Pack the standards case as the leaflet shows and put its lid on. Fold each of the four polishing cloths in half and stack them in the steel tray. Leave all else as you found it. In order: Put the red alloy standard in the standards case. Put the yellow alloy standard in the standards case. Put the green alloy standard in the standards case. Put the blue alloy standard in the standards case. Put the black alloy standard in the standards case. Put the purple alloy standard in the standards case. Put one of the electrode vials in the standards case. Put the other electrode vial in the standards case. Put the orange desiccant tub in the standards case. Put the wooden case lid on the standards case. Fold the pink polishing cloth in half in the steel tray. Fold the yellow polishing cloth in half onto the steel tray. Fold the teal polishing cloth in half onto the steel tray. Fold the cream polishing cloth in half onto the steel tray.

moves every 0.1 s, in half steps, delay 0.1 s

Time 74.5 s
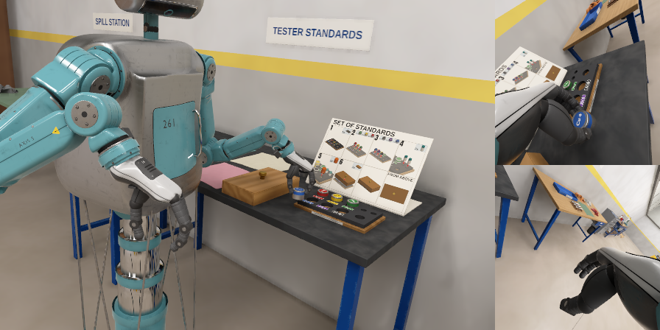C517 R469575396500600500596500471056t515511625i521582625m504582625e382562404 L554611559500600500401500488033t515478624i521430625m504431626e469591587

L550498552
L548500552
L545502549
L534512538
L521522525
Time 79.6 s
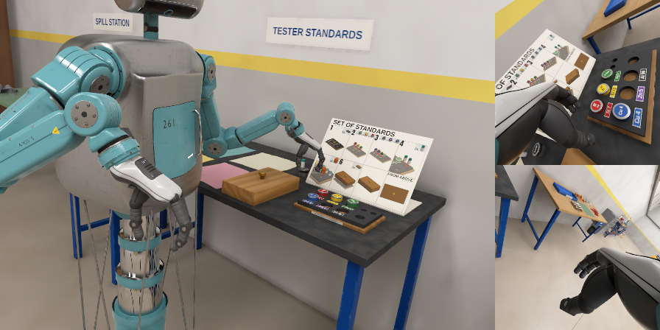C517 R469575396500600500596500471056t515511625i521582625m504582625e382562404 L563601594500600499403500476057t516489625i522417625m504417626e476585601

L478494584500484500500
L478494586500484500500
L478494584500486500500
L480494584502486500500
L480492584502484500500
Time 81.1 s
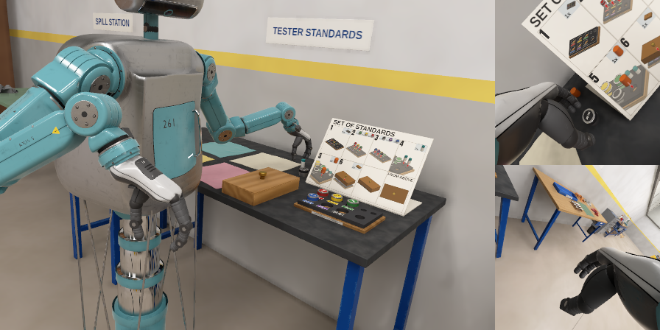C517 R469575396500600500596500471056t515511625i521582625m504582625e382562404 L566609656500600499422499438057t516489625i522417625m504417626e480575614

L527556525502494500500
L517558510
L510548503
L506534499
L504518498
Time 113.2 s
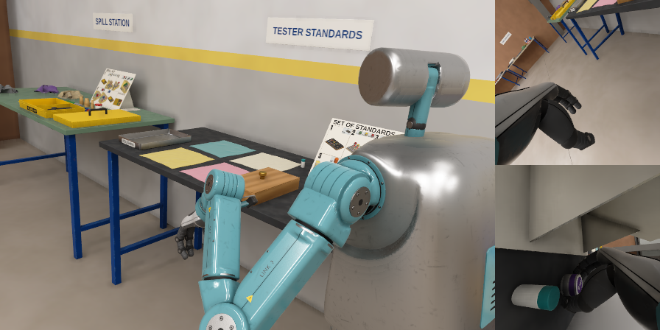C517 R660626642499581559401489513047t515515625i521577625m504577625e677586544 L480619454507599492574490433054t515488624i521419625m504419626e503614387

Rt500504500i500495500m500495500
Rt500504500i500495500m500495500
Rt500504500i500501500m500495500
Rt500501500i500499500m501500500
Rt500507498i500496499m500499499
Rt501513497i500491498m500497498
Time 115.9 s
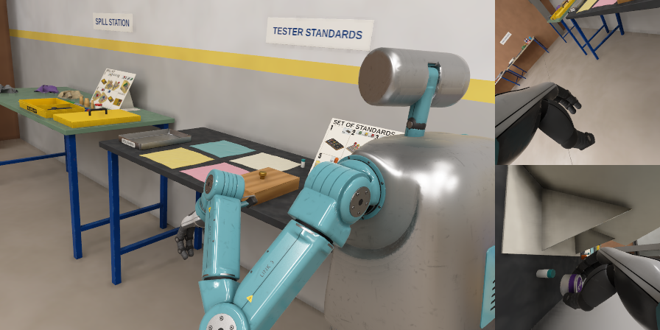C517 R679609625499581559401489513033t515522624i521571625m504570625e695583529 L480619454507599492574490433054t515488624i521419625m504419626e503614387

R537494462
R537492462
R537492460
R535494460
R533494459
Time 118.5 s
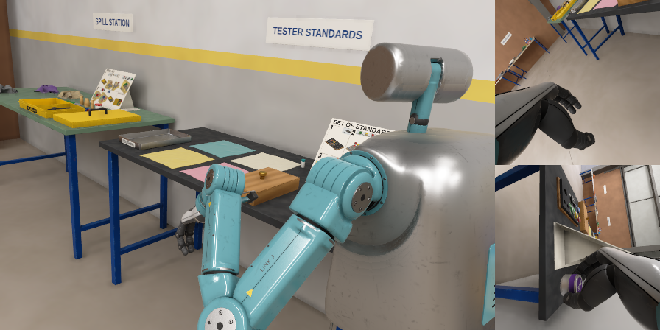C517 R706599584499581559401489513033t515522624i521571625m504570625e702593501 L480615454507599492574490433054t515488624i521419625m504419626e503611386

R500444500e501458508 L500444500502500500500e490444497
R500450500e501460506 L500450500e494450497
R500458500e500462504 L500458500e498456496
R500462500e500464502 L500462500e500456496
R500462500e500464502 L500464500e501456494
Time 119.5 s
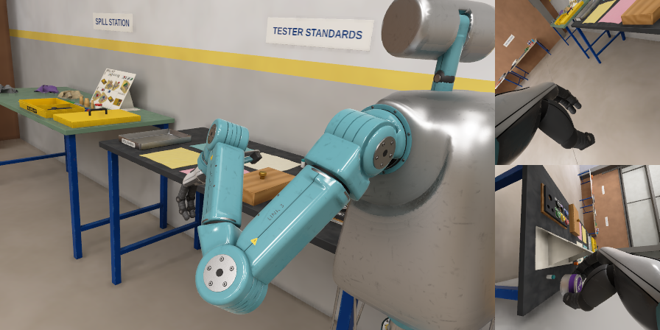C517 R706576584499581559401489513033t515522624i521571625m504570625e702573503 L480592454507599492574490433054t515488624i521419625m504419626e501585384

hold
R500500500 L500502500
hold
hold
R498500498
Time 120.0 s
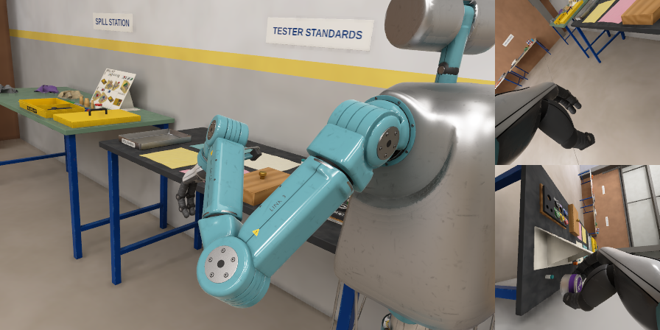C517 R706575584499581559401489513033t515522624i521571625m504570625e701571503 L480591454507599491574489433054t515488624i521419625m504419626e502581382

R487504488500498500500
R472510477500496500500
R456518465500494500500e495526457
R445524453500492502500e492530445
R440526447500490502500e484534448
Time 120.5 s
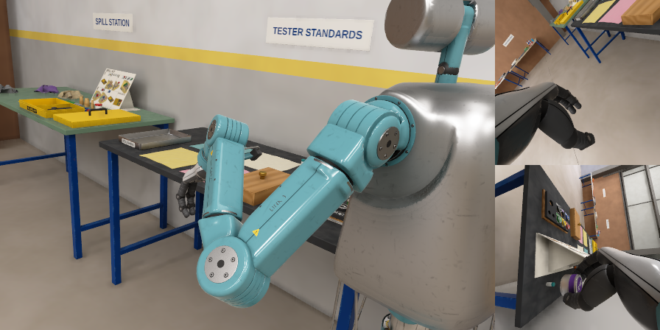C517 R699578579497581559401490510033t515522624i521571625m504570625e700574498 L480591454507599492574489433054t515488624i521419625m504419626e502581382

R437526449500490502500
R437528451500490500500
R437526449500490500500
R437526449500488502500
R437526449500488502500
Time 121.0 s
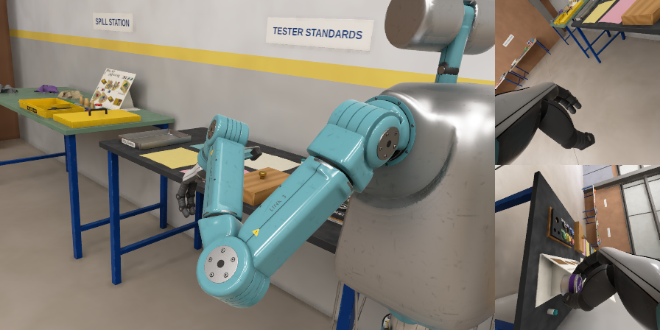C517 R682585564492581559401490501033t515522624i521571625m504570625e694584484 L480591454507599492574489433054t515488624i521419625m504419626e502581382

R437526453500490502500
R436524460498490502500
R430522476498492500500
R426518492500492500500
R423514505500492502500
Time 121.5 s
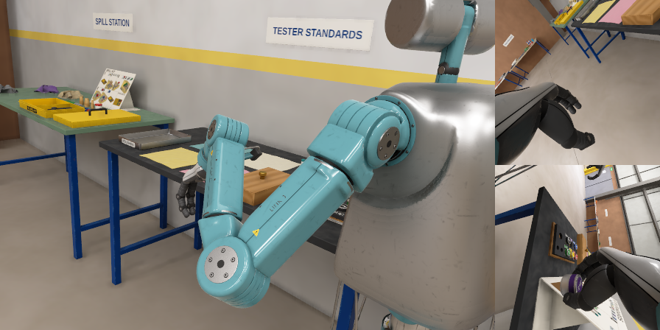C517 R663592554487581557401489493033t515522624i521571625m504570625e685590474 L480591454507599492574489433054t515488624i521419625m504419626e502581382

R420514515500494502500e470518519
R418514517500494500500e469518523
R418512517500494500500e471516525
R420512517500494500500
R420512517500494502500
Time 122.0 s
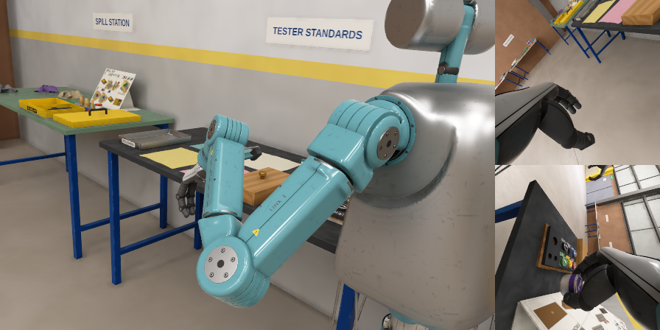C517 R641596558484581556401489487033t515522624i521571625m504570625e678595478 L480591454507599492574489433054t515488624i521419625m504419626e502581382

R420512517500494502500
R418512515500494500500
R418512515502494500500e461514528
R418512513502494500500e457514527
R418512511e455512521
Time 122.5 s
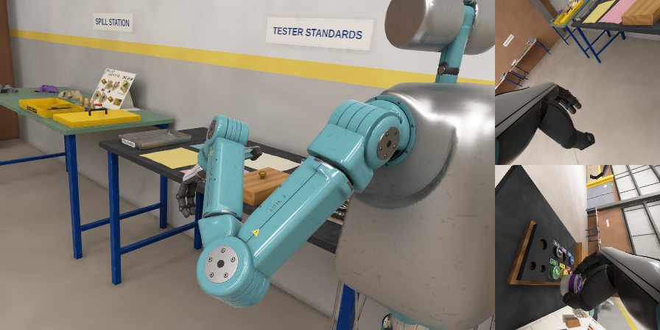C517 R619600563480581556402489482033t515522624i521571625m504570625e669598486 L480591454507599492574489433054t515488624i521419625m504419626e502581382

R417514507500498502500t500515497m501495498e458508517
R417514503e476502519 L500500500
R417514501e480502520
R417514501e473502521
R419516501e477500524
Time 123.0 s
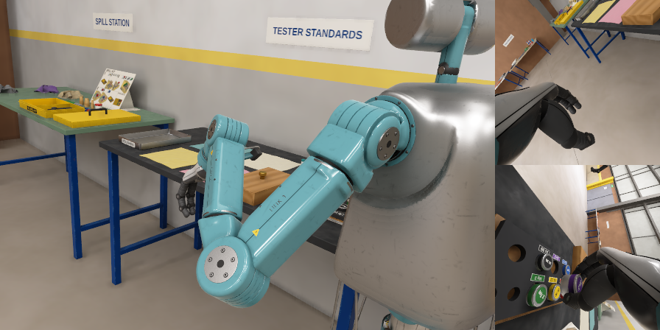C517 R596604564480581555403489480033t515522624i521571625m504570624e660600492 L480591454507599492574489433054t515488624i521419625m504419626e501581383

R425522502e476500517
R437530501e482500514
R460540499e503498506
R482548500
R496544500500500500500
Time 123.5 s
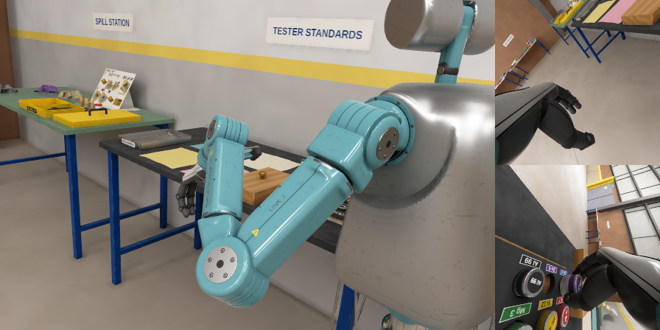C517 R580612564480581555403489480033t515522624i521571625m504570624e655600496 L480591454507599492574489433054t515488624i521419625m504419626e501581383

R498534498
R500518500
hold
hold
hold
hold
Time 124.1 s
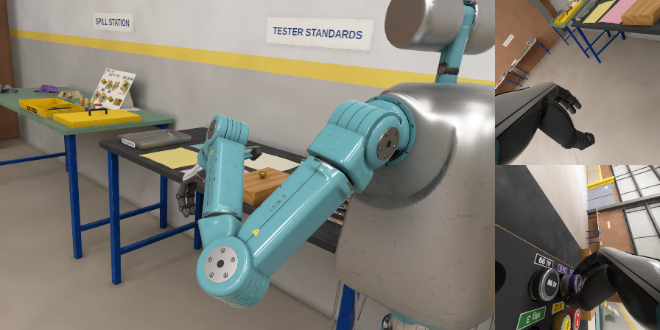C517 R579618564479581555403489480033t515522624i521571625m504570624e656601494 L480591454507599492574489433054t515488624i521419625m504419626e501581383

R502500500
R502502500
R502504500
R502506500
R500508500
R500508498
R500506498
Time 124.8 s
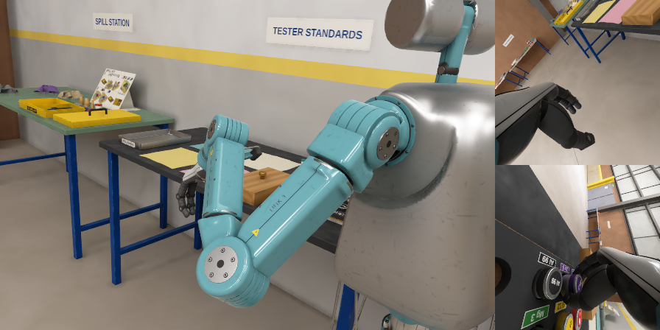C517 R580619565480581555403489480033t515522624i521571625m504570624e657601493 L480591454507599492574489433054t515488624i521419625m504419626e501581383

R500506500
R500506500
R500506500
hold
R500502500t502515497m500495499
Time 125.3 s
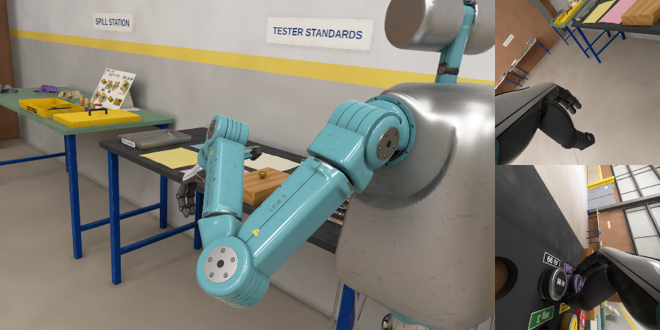C517 R580621564480581555403489480033t515522624i521571625m504570624e657601493 L480591454507599492574489433054t515488624i521419625m504419626e501581383

hold
hold
hold
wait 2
Rt501508499i500495499m500497499
Rt501500500i500499500m500499500
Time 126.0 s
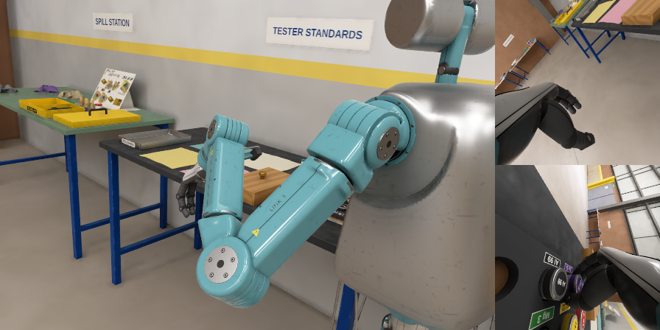C517 R580621564480581555403489480033t514522624i521571625m504570625e657601493 L480591454507599492574489433054t515488624i521419625m504419626e501581383

R500502500t500499500i500501500m500501500
Rt500498500i500502500m500502500
Rt500498500i500502500m500502500
Rt501497500i500502500m500503500
Rt501492500i500506500m500506500
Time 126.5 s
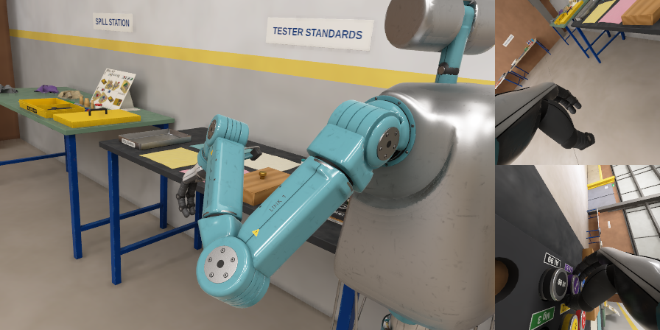C517 R580621564480581555403489480038t513520624i521573625m504573625e657601493 L480591454507599492574489433054t515488624i521419625m504419626e501581383

Rt502491500m500506500
Rt503492500
Rt503494500
Rt504495501
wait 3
R500484500t503501500i500497500m500497500
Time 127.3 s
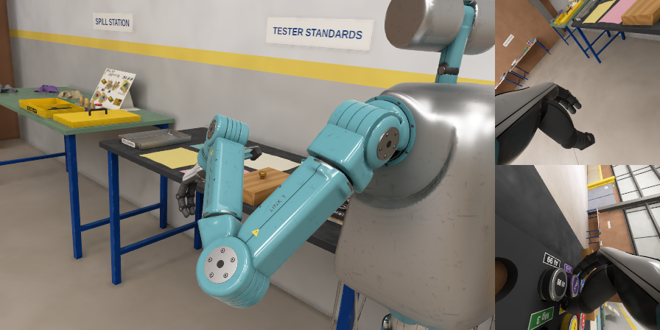C517 R580621564480581556403489480051t514513624i521579625m504579625e657601493 L480591454507599492574489433054t515488624i521419625m504419626e501581383

R502464500t502502500i500499500m500499500
R504440502t500509500i500496500m500498500
R512430501498502500500t500514498i500493499m500497499e494496521
R534440498494506499500t499503500i500498500m500498500
R557460496490510497500t499503500i500497500m500497500
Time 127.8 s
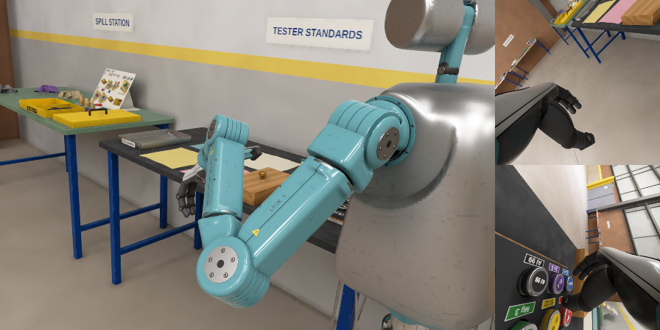C517 R581610564480581555402489481041t516519624i521575625m504577625e657600497 L480591454507599492574489433054t515488624i521419625m504419626e501581383

R575474496488514497500t499496501i500502501m500500501
R583480499488514497500
R585482498489514495500i500502500e539490492
R585482498489516495500e535490492
R583482497486516496500t500499500e537488494
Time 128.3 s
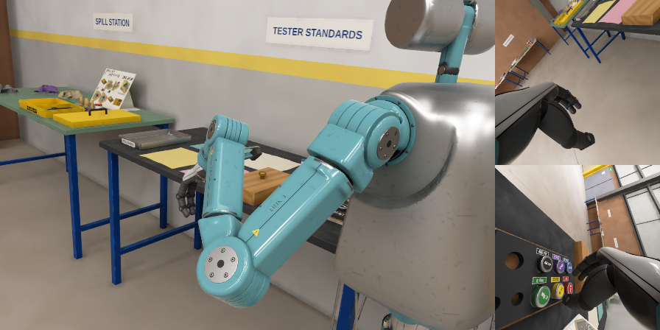C517 R601602563489587549401491493040t515519625i521575626m504575626e666598496 L480591454507599492574489433054t515488624i521419625m504419626e502581382

R585482498486514496500e537486494
R585484496489514495500e535486490
R584488491489516495500e536488486
R584492487488516497500e533490478
R584494485488518499500
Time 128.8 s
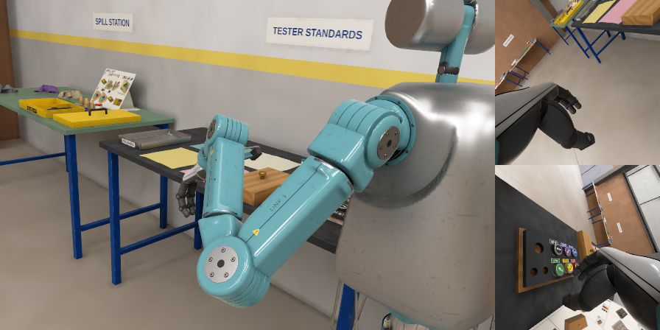C517 R624598562498592539401494509041t515519625i521575625m504575626e676594493 L480591454507599492574489433054t515488624i521419625m504419626e502581382

R584496483490518501500
R585498482490518499500
R585500482488516499500
R585500482488516499500
R587498482490518499500e517490474
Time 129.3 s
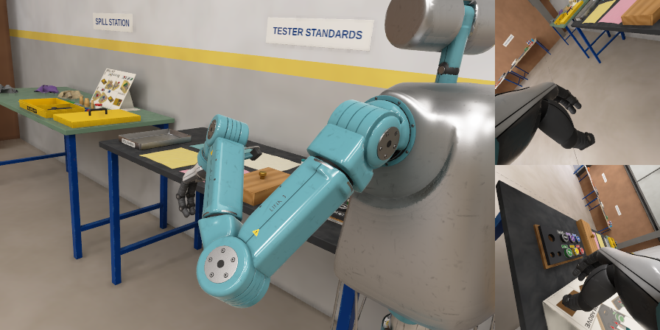C517 R648597557503595530403496525041t515519625i521575625m504575626e684591484 L480591454507599492574489433054t515488624i521419625m504419626e502581382

R585498482490518499500e527482471
R584498485490518499500e542470471
R581498495490518501500e538470482
R575502517490516503500e525478509
R568508540490516503500
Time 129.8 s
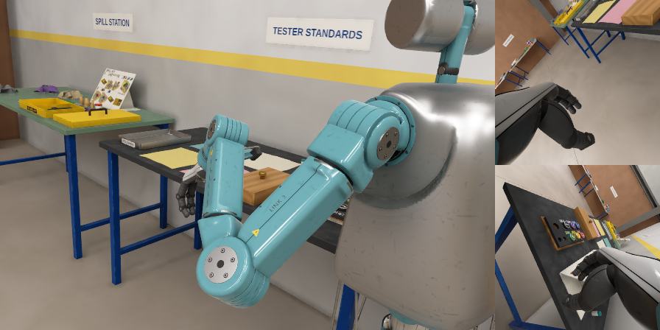C517 R671596553507598520409498541042t515519625i521575625m504575626e692586477 L480591454507599492574489433054t515488624i521419625m504419626e501581383

R562510557490518503500
R559510565491518505500
R559508567491518505500
R559508567491520505500
R561510567491520505500
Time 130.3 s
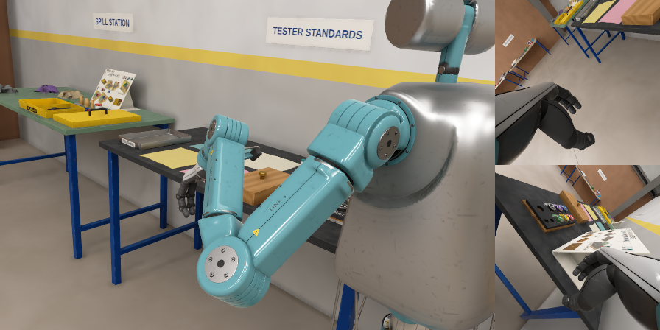C517 R688599567504600509416499555042t515519625i521575625m504575626e697580489 L480591454507599492574489433054t515488624i521419625m504419626e502581382

R559510567491518505500
R547512568494516503500
R530514570496514504500
R500516570498512502500
R472520571500508500500
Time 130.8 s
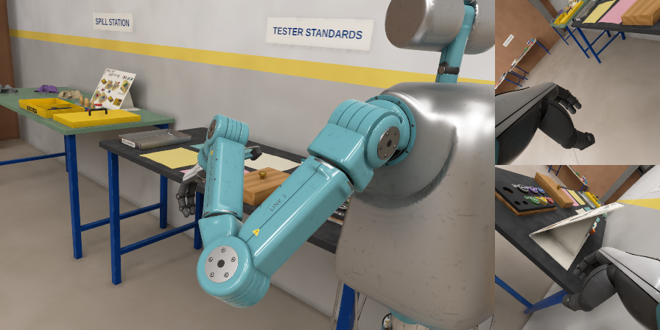C517 R701602585499600501426499567042t515518625i521575625m504575626e700571506 L480591454507599492574489433054t515488624i521419625m504419626e502581382

R458524572502506500500
R453524573504506500500
R451524573504506500500
R449524573504506500500
R448524571504504502500
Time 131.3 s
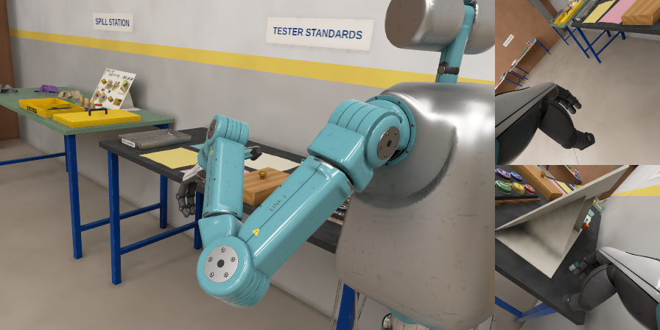C517 R691608604498600501431498572042t515518625i521575625m504575626e694567520 L480591454507599492574489433054t515488624i521419625m504419626e502581382

R446524566504504502500
R445524556
R448522546
R460516534
R471510523
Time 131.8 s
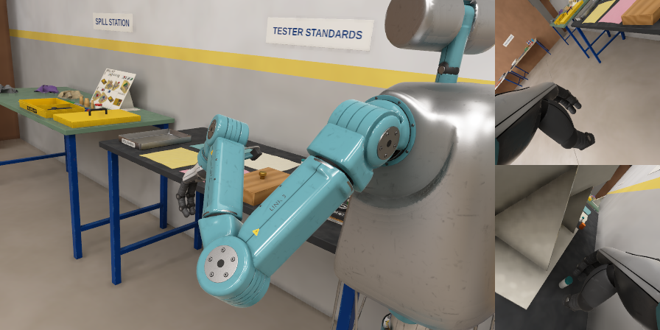C517 R678614620497600502433496574042t515518625i521575625m504575626e682563534 L480591454507599492574489433054t515488624i521419625m504419626e502581382

R484506512
hold
hold
hold
hold
R500504500t500501500m500499500
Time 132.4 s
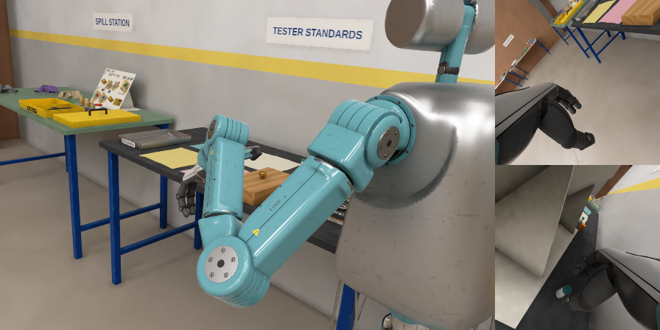C517 R674616623497600503433496574042t515518625i521575625m504575626e678562537 L480591454507599492574489433054t515488624i521419625m504419626e502581382

R500510500t500506499i500497499m500498499
R500516500t500503500i500498500m500497500
R500518500t500503500m500499500
R498520500t501508499i500495500m500497500
R500520500t500501500i499500500m500499500
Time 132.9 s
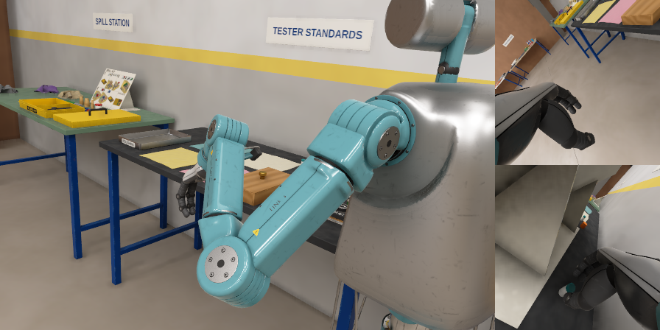C517 R674619623497600503433496574036t515522624i521573625m504573625e677562538 L480591454507599492574489433054t515488624i521419625m504419626e502581382

R500514500t500506499i500496499m500497499
R500508500t499496500i500501500m500499500
R500504500
Rt500496501i500501501
Rm500501500
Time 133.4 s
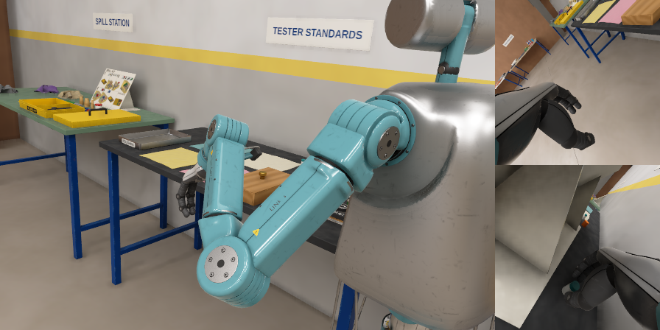C517 R674622623497600503433496574032t515523624i521571625m504571625e676562539 L480591454507599492574489433054t515488624i521419625m504419626e502581382

hold
Rt500503500i500497500m500497500
Rt500506500i500494500m500495500
Ri500494500
Rt500505500i500494500m500495500
Rt500505500i500494500m500495500
Rt500505500i500494500m500495500
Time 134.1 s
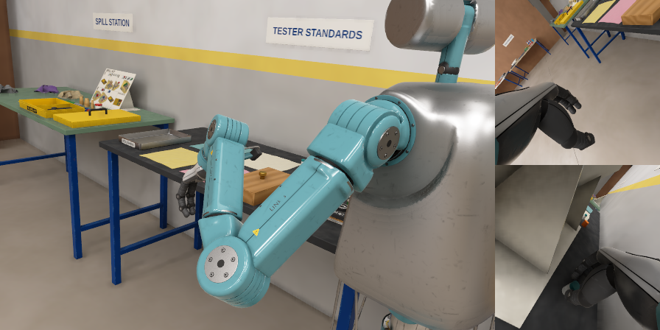C517 R674622623497600503433496574022t515528625i521565626m504566625e676562539 L480591454507599492574489433054t515488624i521419625m504419626e502581382

Rt500505500i500494500m500495500
Rt500505500i500494500m500495500
Rt500500499i500493500m500495500
Rt500503499i500497499m500500499
Rt500508498i500496498m500499499
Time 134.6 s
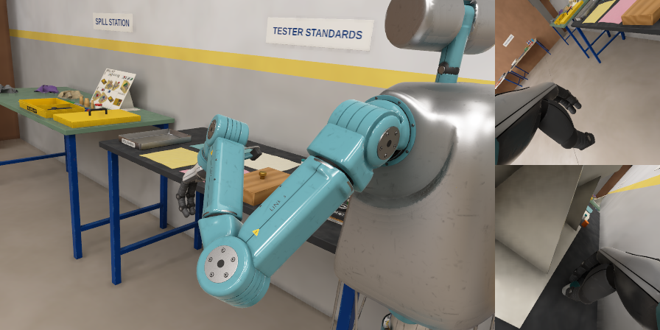C517 R674622623497600503433496574011t515532625i521558626m504560626e676562539 L480591454507599492574489433054t515488624i521419625m504419626e502581382

Rt501512497
Rt501510497i500496498
Ri499494498m500497499
Rt501508498m500496499
hold
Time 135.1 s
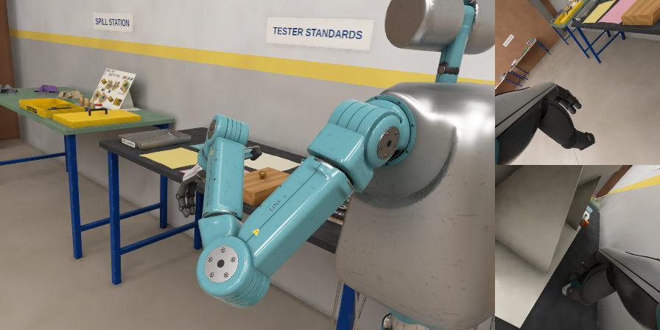C517 R674622623497600503433496574010t515534624i522558626m504561626e676562539 L480591454507599492574489433054t515488624i521419625m504419626e502581382

hold
R502484498
R507468495
R522458482
R538458468
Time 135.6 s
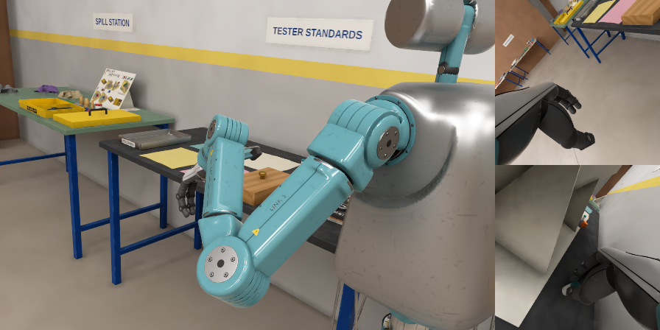C517 R674619622497600503433496574010t515534624i521557626m504560626e678563537 L480591454507599492574489433054t515488624i521419625m504419626e502581382

R551462456
R556468448
R553474444
R549478437
R546482433
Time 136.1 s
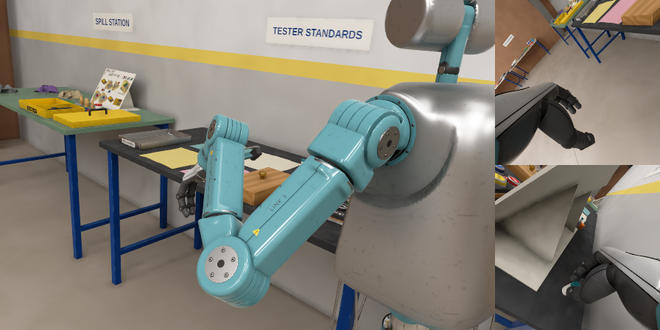C517 R687609610497600503433495574009t515534624i521557626m504560626e691566525 L480591454507599492574489433054t515488624i521419625m504419626e502581382

R544484431
R542484430
R540484430
R530486429498498500500
R514488431498496500500
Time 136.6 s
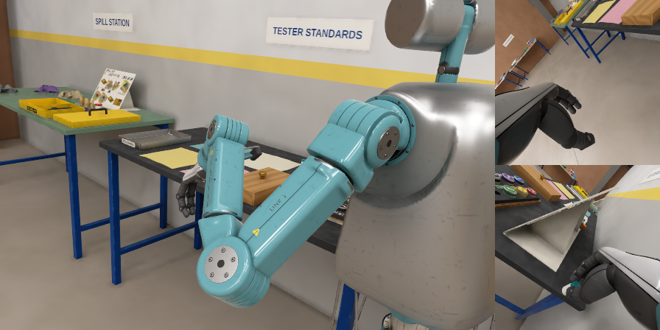C517 R699604592497600504433495574009t515534624i521557626m504560626e699571508 L480591454507599492574489433054t515488624i521419625m504419626e502581382

R485492434500492500500
R459496437500488500500
R447498438498486500500
R445496439498486502500
R443496439498486502500
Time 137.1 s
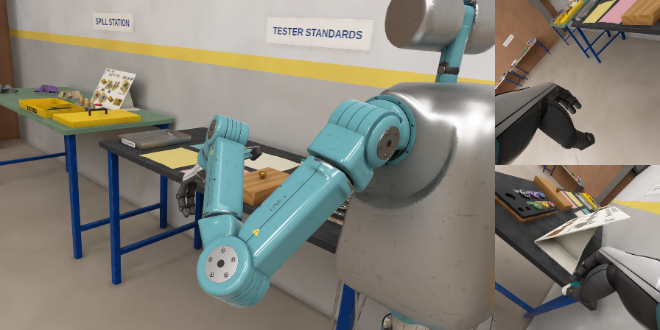C517 R694602574498600504427496568009t515534624i521557626m504560626e699577493 L480591454507599492574489433054t515488624i521419625m504419626e502581382

R441498439498486502500m501496498
R441498439500486502500e481524458
R441498439500486502500e478524459
R437498449500486502500
R432498462498488502500
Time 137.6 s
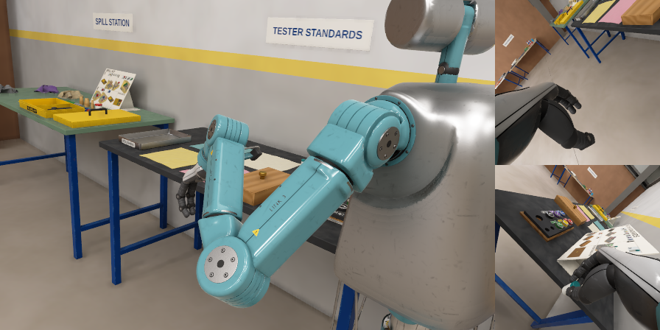C517 R679600557497600503419496559009t515534625i521557626m504560625e695583481 L480591454507599492574489433054t515488624i521419625m504419626e501581383

R426502479498490502500
R420504495500490502500
R415504502500490500500
R415504502500492500500
R415504502500492502500
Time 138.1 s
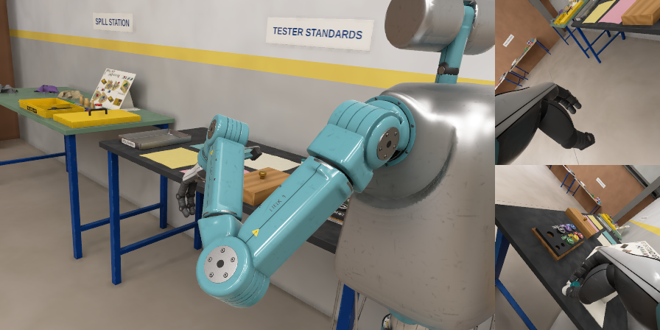C517 R658601551497600502414496550009t515534625i521557626m504560625e691587480 L480591454507599492574489433054t515488624i521419625m504419626e501581383

R415504502500490502500
R417504505500490502500e474516531
R417504505500492502500
R415504502502492500500
R417506503502492500500
